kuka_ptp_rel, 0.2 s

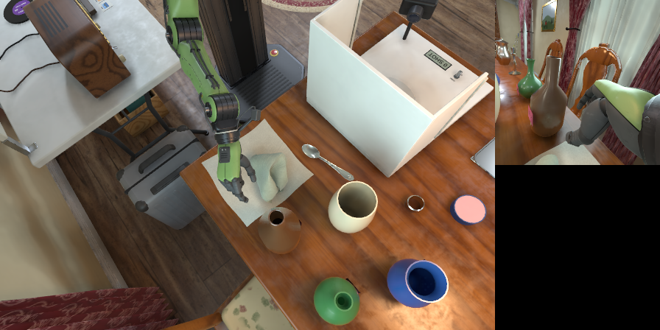R joints 27 29 69 -44 59, 674 -467 147, 50 3 -87, 55 -79 29, 34, tips 15 13 124, 15 80 125, 6 43 74, -10 40 66. Torso joints 741. Camera 951 -541 983, -37 12 -92, 61 78 -14

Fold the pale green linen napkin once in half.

PTP_REL {A1 7.22, A2 -2.24, A3 -6.38, A4 -7.01, A5 -7.19}
